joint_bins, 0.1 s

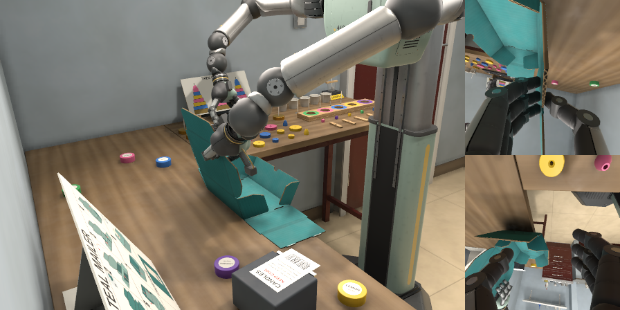R joints 86 83 -111 116 -41 16 -63, 422 -287 142, 13 59 -79, -98 -2 -17, 85, tips 0 -52 145, 23 51 147, 0 51 147, -23 51 147. L joints 91 33 -122 67 -18 53 -23, 647 96 198, -8 -79 -60, 99 2 -15, 0, tips 0 7 141, 23 -10 146, 0 -9 145, -23 -7 145. Torso joints 833. Base. Camera 1042 947 566, -42 -83 -37, -88 47 -5

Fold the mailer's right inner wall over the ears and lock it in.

127 127 127 126 128 130 128 184 128 128 128 128 128 128 128 129 128 128 129 128 128 128 128 128 128 128 128 0 128 128 128 128 128 128 128 128 128 128 128 128 128 128 128 128
